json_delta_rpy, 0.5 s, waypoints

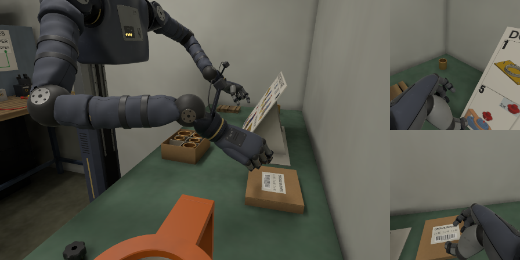R 620 -221 111, 21 64 -74, 95 -31 0, 22, tips 16 21 124, 15 73 125, 6 43 74, -10 41 65, -22 39 59. L 471 397 109, 57 -34 -75, -50 -86 1, 40, tips 15 -9 124, 15 -85 125, 6 -43 74, -10 -40 66, -21 -40 59. Base. Camera 674 -796 385, -34 88 -34, 93 36 -1

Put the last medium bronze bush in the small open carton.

{"right": {"position": {"x": 0.1, "y": -0.2, "z": -0.1}, "grip": 0.24, "thumb": {"thumb_x": -0.2, "thumb_y": 0.5, "thumb_z": 0.0}, "index": {"index_x": 0.0, "index_y": -0.2, "index_z": 0.0}, "middle": {"middle_x": 0.0, "middle_y": 0.1, "middle_z": 0.2}, "ring": {"ring_x": 0.0, "ring_y": 0.0, "ring_z": 0.1}, "little": {"little_x": 0.2, "little_y": 0.0, "little_z": 0.0}}, "left": {"position": {"x": 84.7, "y": 179.0, "z": -9.5}, "rotation": {"roll": 0.5, "pitch": 0.1, "yaw": 10.5}, "thumb": {"thumb_x": 0.1, "thumb_y": 0.3, "thumb_z": 0.0}, "index": {"index_x": 0.0, "index_y": -0.5, "index_z": 0.0}, "middle": {"middle_x": 0.0, "middle_y": -0.1, "middle_z": -0.5}, "little": {"little_x": -0.3, "little_y": -0.1, "little_z": -0.4}}, "base": {"forward": 0.1, "left": 0.0, "turn_left": 0.0}}
